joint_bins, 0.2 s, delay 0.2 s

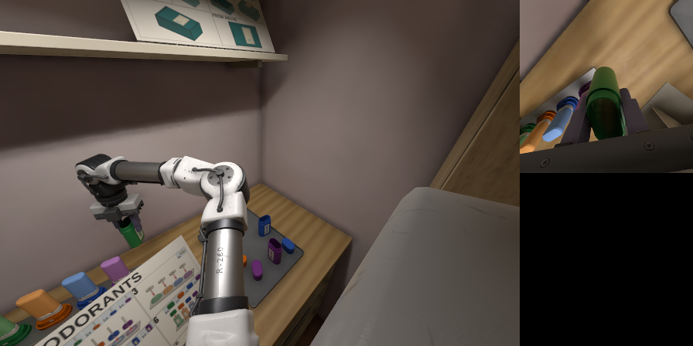R joints 44 110 -95 84 -70 87 68, 813 -16 206, 1 0 -100, -50 -87 0, 35. Torso joints 685. Base. Head -42 31. Camera 237 -61 651, 64 -58 -51, -67 -74 0

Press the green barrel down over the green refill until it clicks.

104 124 129 119 124 131 194 57 129 128 128 128 128 128
